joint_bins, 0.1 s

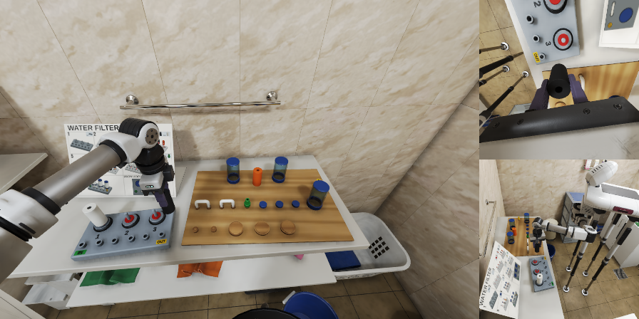R joints -110 103 83 110 76 92 61, 512 369 985, -1 0 -100, 88 47 -1, 36. Torso joints 625. Base. Head 20 39. Camera 250 30 1428, 73 27 -63, 34 -94 0

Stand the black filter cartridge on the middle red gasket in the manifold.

126 126 130 116 131 129 142 66 128 128 128 128 128 128
